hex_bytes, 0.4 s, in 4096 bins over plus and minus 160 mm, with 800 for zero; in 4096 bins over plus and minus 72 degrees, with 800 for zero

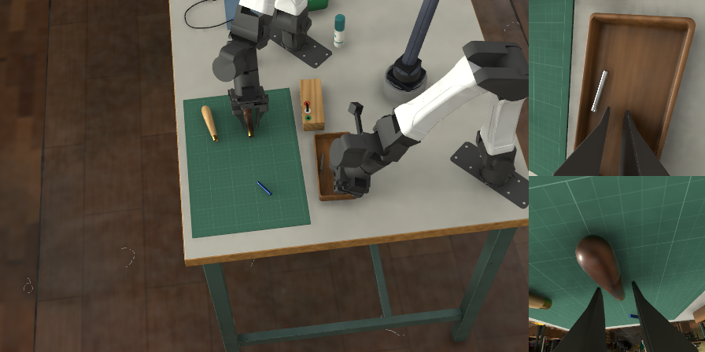R -112 1519 1098, 4 82 -56, 99 4 13, 30. L 82 1517 977, -46 87 18, 88 47 1, 15. Camera 1536, -4 85 53, 100 5 0

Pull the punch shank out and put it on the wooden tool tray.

7237FB5377EB7EE8043E58027DD51980A7FA80354B
